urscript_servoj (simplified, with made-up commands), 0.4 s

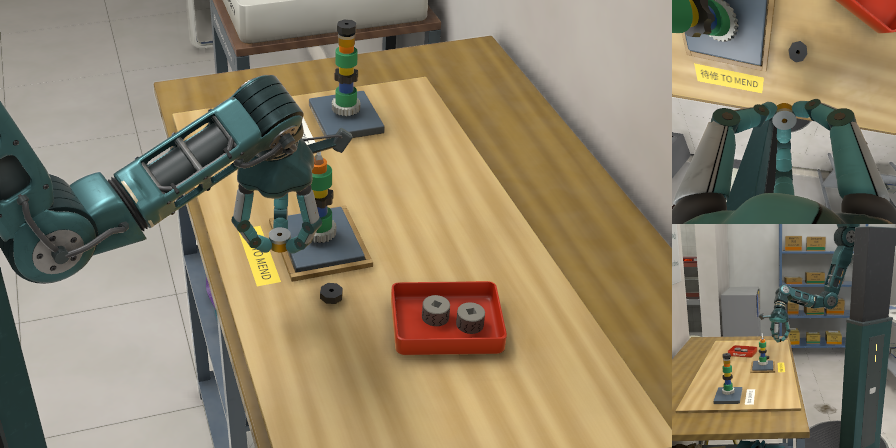R joints -73 10 100 32 -84 128, 135 392 128, 0 1 -100, 63 -77 -1, 22, tips 0 -18 152, 17 10 152, -16 10 152. Torso joints 822. Base. Camera 878 -333 962, -52 59 -62, 75 67 0
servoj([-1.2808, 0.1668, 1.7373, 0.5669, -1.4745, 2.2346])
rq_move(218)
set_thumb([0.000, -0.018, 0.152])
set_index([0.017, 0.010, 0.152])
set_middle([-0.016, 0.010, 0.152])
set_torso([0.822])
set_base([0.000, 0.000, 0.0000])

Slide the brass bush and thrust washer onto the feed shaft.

servoj([-1.3636, 0.3597, 1.7537, 0.5278, -1.6192, 2.4098])
rq_move(243)
set_thumb([0.000, -0.013, 0.150])
set_index([0.010, 0.006, 0.149])
set_middle([-0.009, 0.005, 0.149])
set_base([0.000, 0.000, 0.0002])
